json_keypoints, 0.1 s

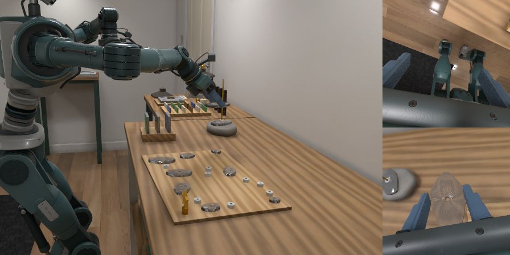R 578 -290 168, 70 0 -71, 0 -100 0, 53. L 309 170 250, 0 0 -100, 0 -100 0, 110. Base. Camera 19 -1359 387, 39 89 -25, 92 -39 2
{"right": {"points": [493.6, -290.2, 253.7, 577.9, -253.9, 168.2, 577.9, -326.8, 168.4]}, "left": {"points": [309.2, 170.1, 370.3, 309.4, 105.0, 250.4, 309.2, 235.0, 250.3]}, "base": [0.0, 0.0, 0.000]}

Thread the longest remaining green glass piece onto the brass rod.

{"right": {"points": [518.7, -255.8, 281.7, 601.6, -222.3, 196.2, 604.2, -282.4, 196.4]}, "left": {"points": [309.0, 170.0, 370.3, 309.1, 104.9, 250.4, 308.9, 234.9, 250.3]}, "base": [0.0, -0.1, 0.000]}
